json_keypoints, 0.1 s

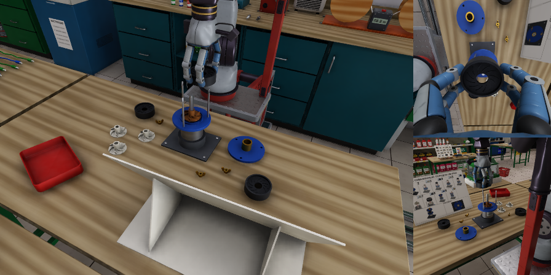R 667 92 268, 0 -1 -100, 100 0 0, 62, tips 19 -39 146, 18 39 146, -18 38 146, -18 -38 146. Base. Camera 1255 375 611, -68 -30 -66, -43 90 3
{"arm": {"points": [666.4, 92.8, 387.6, 626.0, 92.0, 267.4, 707.9, 92.2, 267.8], "thumb": [19.2, -38.7, 146.3], "index": [18.4, 39.2, 146.2], "middle": [-18.4, 38.1, 146.2], "ring": [-18.4, -38.2, 146.3]}, "base": [0.0, 0.0, 0.000]}

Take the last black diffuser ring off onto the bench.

{"arm": {"points": [659.5, 152.8, 372.3, 626.1, 152.3, 252.2, 693.1, 152.5, 252.3], "thumb": [18.7, -22.2, 143.0], "index": [18.4, 14.8, 141.2], "middle": [-18.4, 14.7, 140.9], "ring": [-18.4, -14.9, 141.3]}, "base": [0.0, 0.1, 0.000]}
